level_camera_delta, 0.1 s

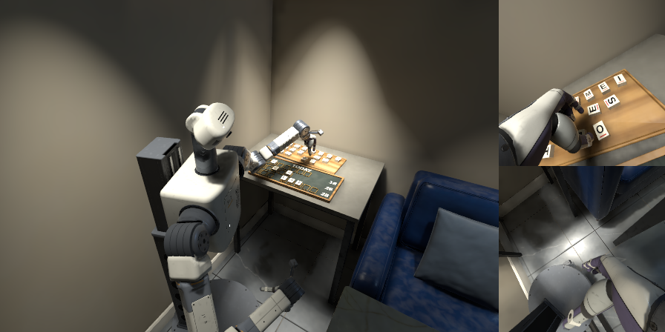R 75 1049 653, -65 62 43, 72 69 8, 96, tips 15 -12 123, 21 106 124, 4 106 125, -13 107 122, -28 104 102. L 361 831 1432, 13 99 -6, -52 2 -86, 27, tips 15 -18 124, 16 -75 125, 6 -44 74, -10 -40 66, -21 -39 60. Base. Camera 1672, -1 54 84, 100 2 0

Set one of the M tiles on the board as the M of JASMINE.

R500500500 L538508536499499497501t500500500i500500500m500500499r500500500l501500500 B500500500
